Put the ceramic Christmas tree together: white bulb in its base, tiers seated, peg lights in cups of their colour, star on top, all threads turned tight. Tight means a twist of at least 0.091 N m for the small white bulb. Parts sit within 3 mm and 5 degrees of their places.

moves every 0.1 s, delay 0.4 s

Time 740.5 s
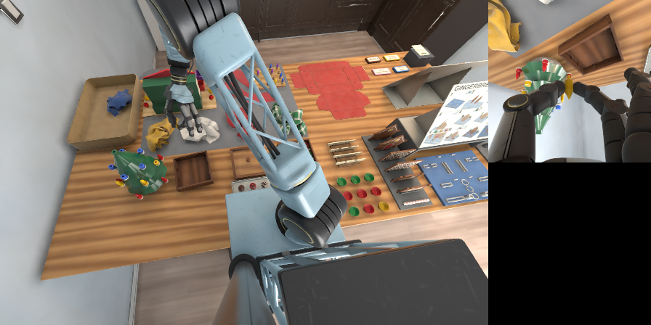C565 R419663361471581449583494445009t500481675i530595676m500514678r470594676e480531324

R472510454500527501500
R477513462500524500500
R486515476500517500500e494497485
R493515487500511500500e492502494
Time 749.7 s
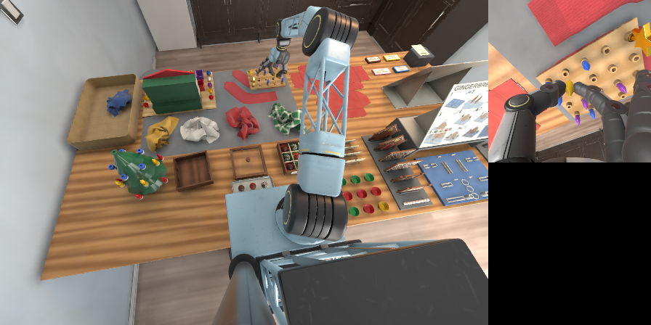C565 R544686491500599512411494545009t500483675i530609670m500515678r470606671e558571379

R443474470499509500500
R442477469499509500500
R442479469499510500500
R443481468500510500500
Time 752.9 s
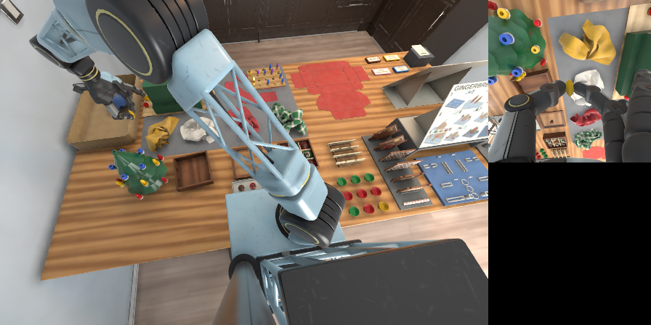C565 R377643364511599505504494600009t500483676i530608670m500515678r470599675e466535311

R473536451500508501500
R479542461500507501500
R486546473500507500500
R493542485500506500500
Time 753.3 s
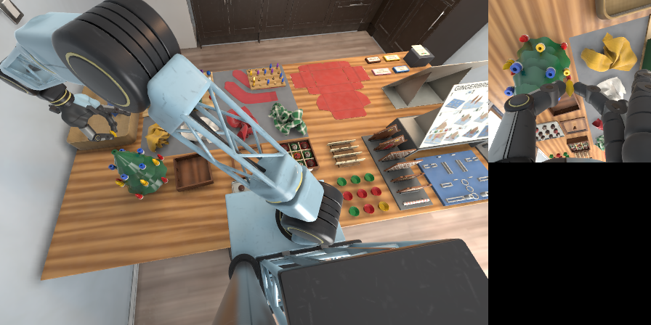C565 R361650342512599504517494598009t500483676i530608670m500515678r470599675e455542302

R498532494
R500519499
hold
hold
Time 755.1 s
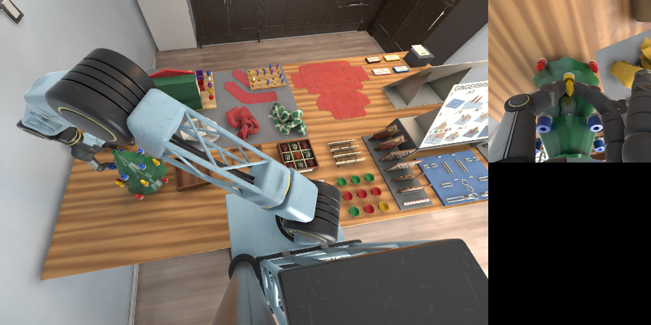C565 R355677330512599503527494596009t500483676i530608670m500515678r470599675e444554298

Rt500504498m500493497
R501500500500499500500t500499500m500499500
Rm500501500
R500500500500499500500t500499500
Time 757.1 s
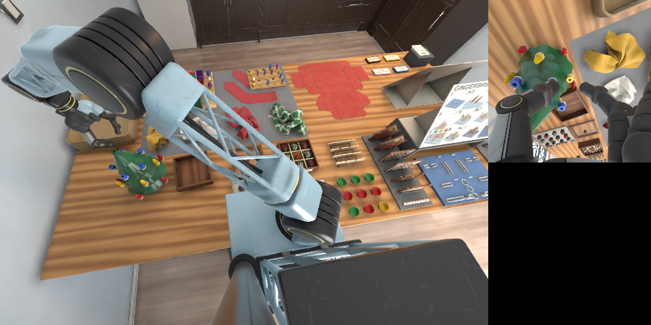C565 R368650356512599503523494597032t500472676i530622660m500527678r470623658e458541307

R543497553501489498500i500503497e522494524
R543498553501488498500
R545500552501488498500
R545501551501488497500i500503497r500503497
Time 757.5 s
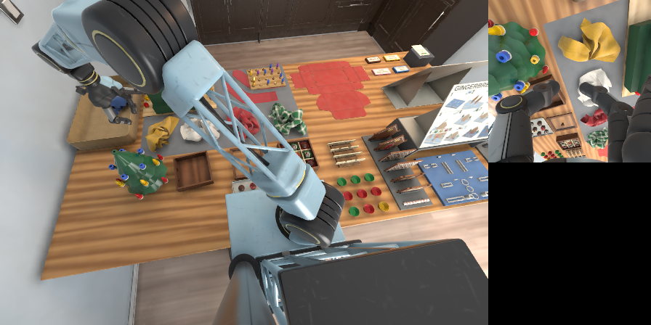C565 R381647375513599504511494599032t500472676i530621660m500527678r470623659e466538316

R545503550501488497500
R546504551502487498500
R547506550502487498500i500503497
R547506549502487498500
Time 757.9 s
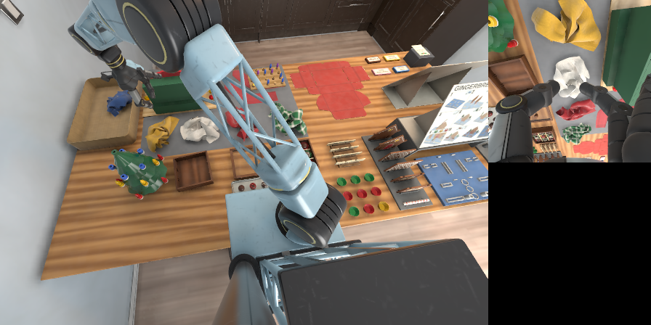C565 R399647397515599508494493600032t500472676i530621661m500527678r470623659e475537326

R546508549502486497500i500503497
R547509548502486498500i500503497
R548509547502486498500i500503497
R548510547502487498500i500503497
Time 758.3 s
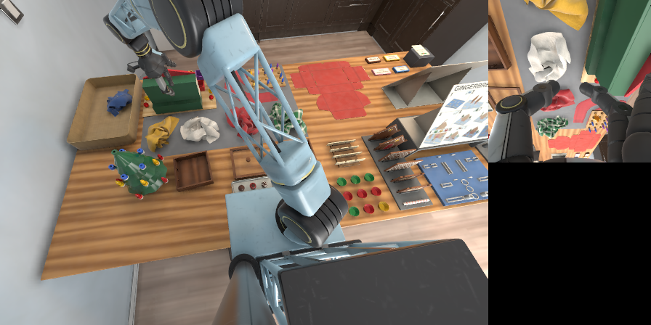C565 R420649420516598513473492596032t500472676i530619662m500527678r470622659e483537334

R548512547502486498500
R548514547503486498500
R549514547503486498500
R548515546503486498500i500506495
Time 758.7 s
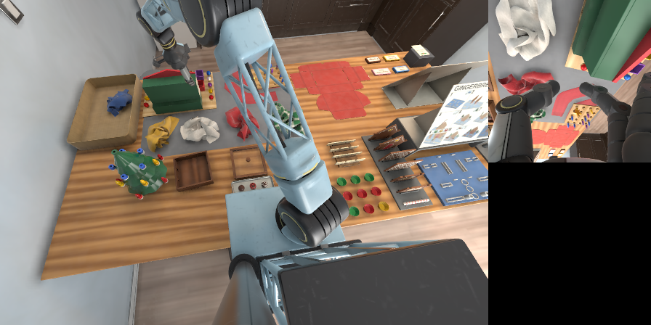C565 R437652437516597517457492590032t500472676i530617664m500527678r470622659e492538343

R547516546503486499500
R547518546503487499500
R547518545503487499500i500505496
R547520545503487499500i500505496
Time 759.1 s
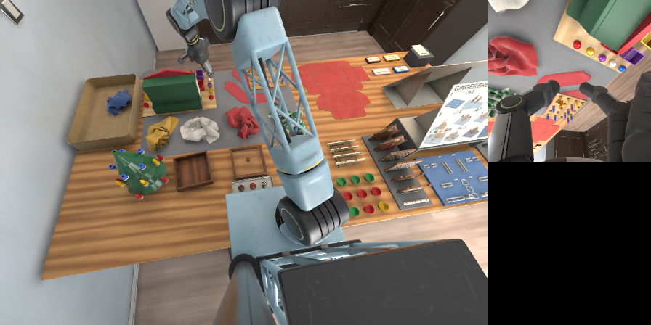C565 R456658456515596523440491579032t500472676i530616665m500527678r470622659e501542352

R547522545503487499500i500505496
R546524545503487499500i500504496
R545526545503488500500i500503497
R543527545503488500500
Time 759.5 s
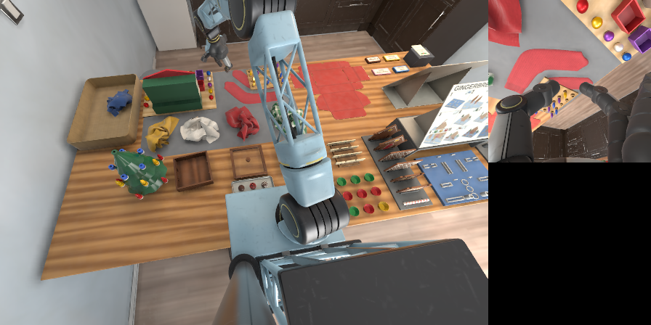C565 R475665475512595528426490566032t500472676i530619662m500527678r470622659e512549363

R543531544503488500500
R539534542503488500500
R534537536503490500500
R526536528503492500500
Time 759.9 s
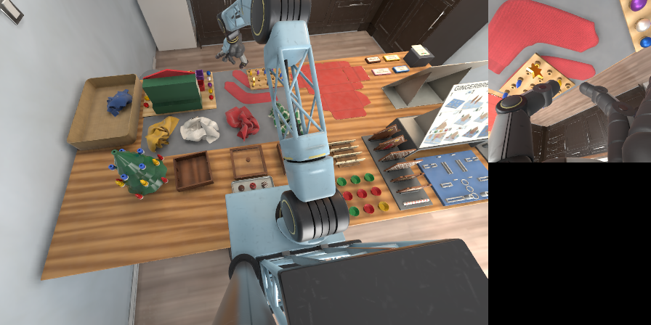C565 R495676496507594533414489550032t500472676i530624657m500527678r470622659e525562374

R515531518502494500500
R507523509502496500500
R501512503
R500504500
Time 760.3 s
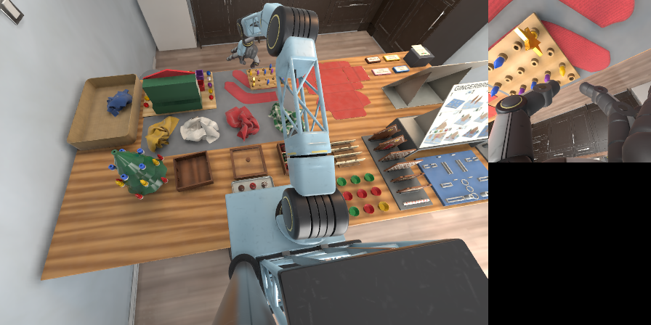C565 R509691510502593536407488536032t500472676i530624657m500527678r470622659e535580383

hold
hold
hold
R499510500t500503500m500496500r500502498
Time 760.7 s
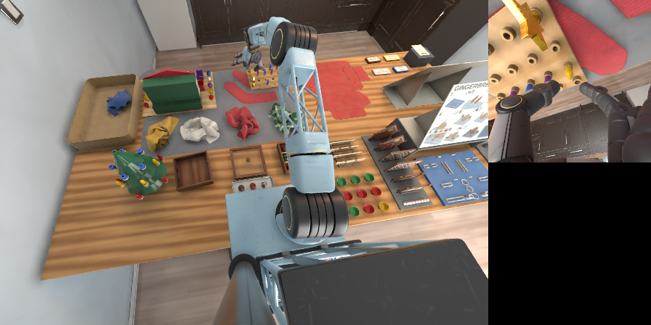C565 R511697513501593537406488533032t500472676i530624657m500527678r470622659e537585385

R498520500t500507500m500493500
R498524499t500510500m500490500
R499518499t500508500m500493500
R500509500t500503499i500499501m500495498r500502498
R500505500t500501500i500501500m500499500r500503497
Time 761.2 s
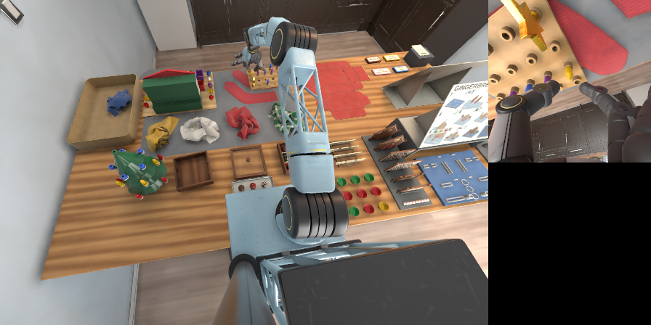C565 R511699513501593538406488533030t500473676i530625657m500525678r470622659e536587386

R500502500t500503500m500496500
Rt500501500i500499500m500498500
Rt500505498i500497503m500492497r500501499
Rt500508497i500493506m500488495r500497502
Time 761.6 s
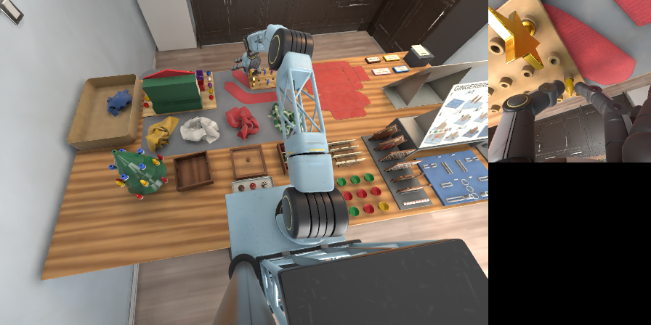C565 R510706513501593538406488533013t500480675i530624657m500517677r470621660e536590386

Rt500509497i500492506m500487495r500494505
R500492500t500509497i500491507r500493505e505497500
R500479500i500493505r500495504e506488497
R497463496500505500500r500496503
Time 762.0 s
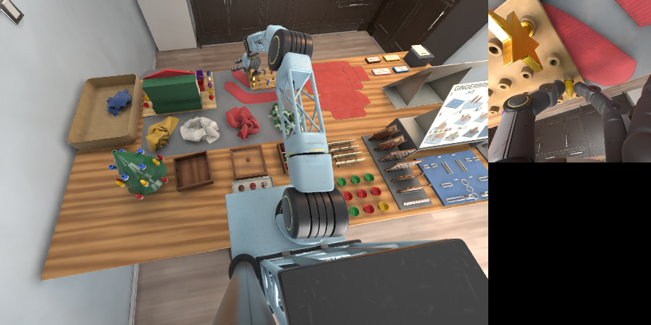C565 R510706513501593538406488533011t500481675i530621660m500515677r470620661e536590386

R490452488500512500500i500499500m500487495r500495503
R480451476499518500500i500501499r500497502
R471455464499522500500
R466464456499525500500r500497502
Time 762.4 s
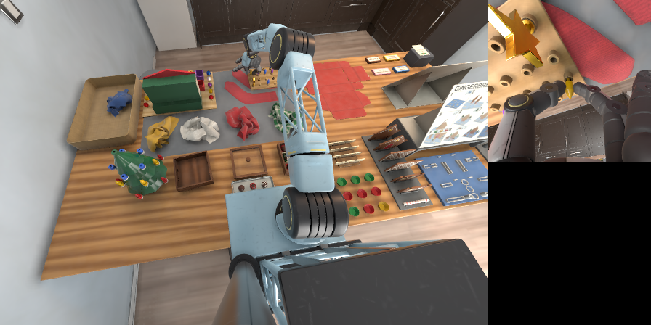C565 R510699512502593538407488535010t500482675i530607671m500515677r470611668e536585385

R462471451499526500500
R461477449499527499500r500498501
R461481448499528499500
R459484447499528499500
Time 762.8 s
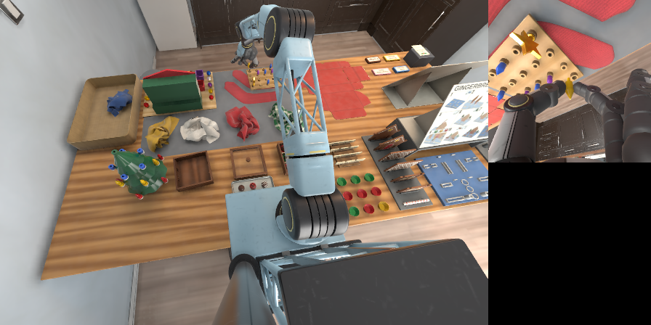C565 R500681500512593536421487559009t500482675i530603673m500515677r470608670e523566376

R460487446499528500500r500498501
R460489447499529500500
R460490447498530500500r500497502
R459492447498530499500
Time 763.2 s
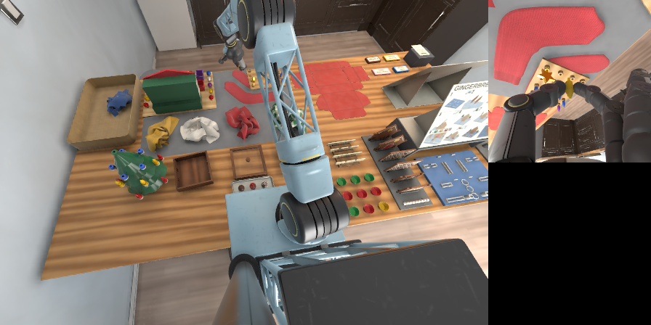C565 R488673482523593530444487582009t500482675i530603673m500515677r470605672e505554363

R459492447498529499500
R459493447499529499500
R459494447499530500500r500501499
R460495447499530500500
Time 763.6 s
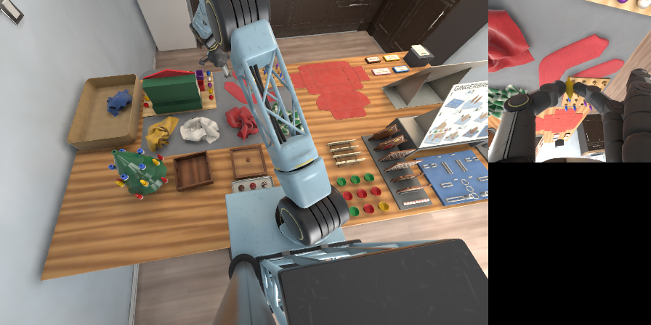C565 R472669460532593519481487597009t500482675i530603673m500515677r470603673e491550353

R459495447498530500500
R459496447498530500500r500498501
R459497448499529500500
R458497448499528500500
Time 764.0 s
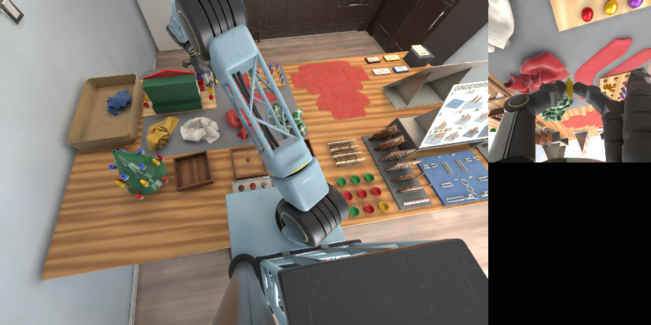C565 R456666439537593504521487597009t500482675i530603673m500515677r470602674e480549345

R458497448499528500500
R458498448498528500500
R458498448498528500500
R457499448499526500500
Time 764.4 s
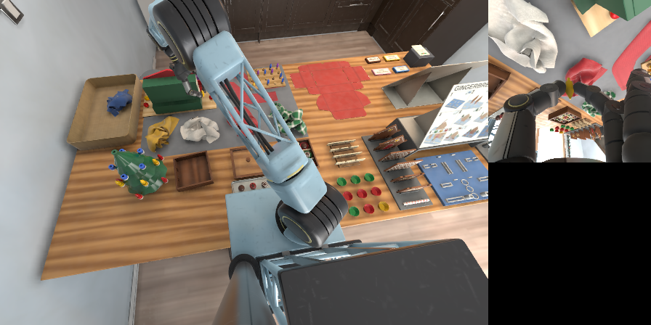C565 R440664418536593489558487581009t500482675i530603673m500515677r470601674e472549337

R456500449499525501500
R455500449499524501500
R455500450499524500500
R454502449499522500500
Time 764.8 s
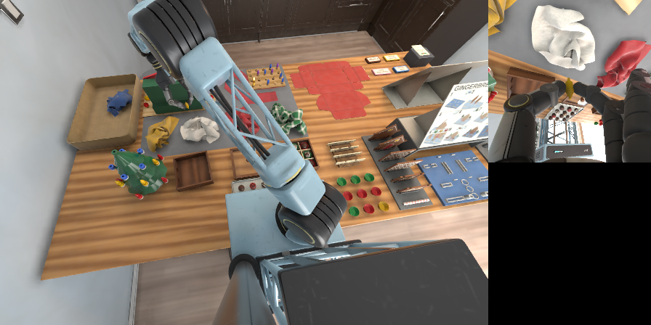C565 R423663397529593476584487553009t500482675i530603673m500515677r470601674e466548330

R453503450499521501500
R453504451499516501500
R453505452499509501500
R454508457500504501500
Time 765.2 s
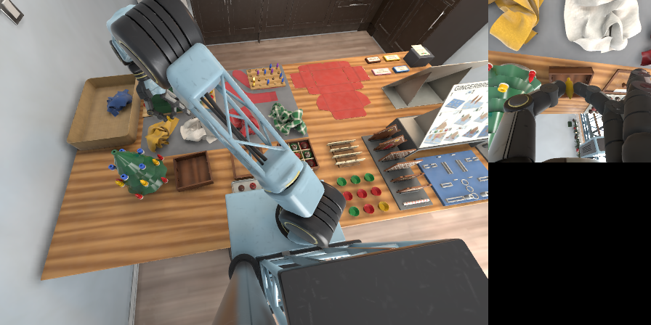C565 R405663376520593468597487522009t500482675i530603673m500515677r470601674e461547321

R460511464
R472514475
R484516485
R493513494
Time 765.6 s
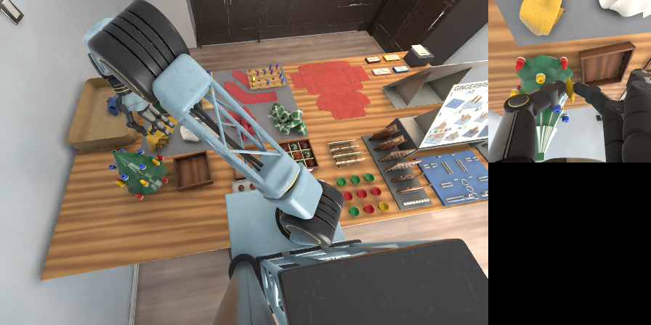C565 R384666355513593465599488503009t500482675i530603673m500515677r470601674e455549313

R498506499
hold
R501500500
hold
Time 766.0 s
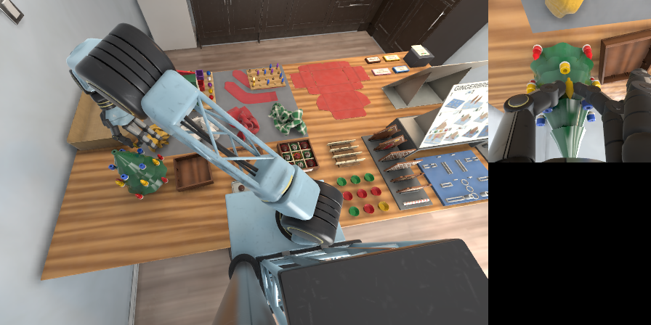C565 R376671347513593465599488503009t500482675i530603673m500515677r470601674e450554311

hold
hold
R501499500
hold
